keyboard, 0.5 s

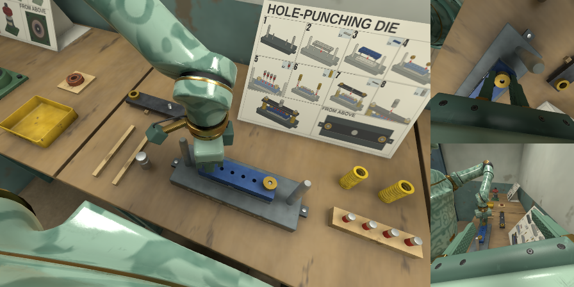R 383 100 178, -91 9 40, 35 -30 89, 110. L -14 394 215, 0 100 0, -8 0 100, 27. Base. Camera 1331, 0 84 55, 100 0 0

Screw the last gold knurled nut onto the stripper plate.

L> f1 s1 z11
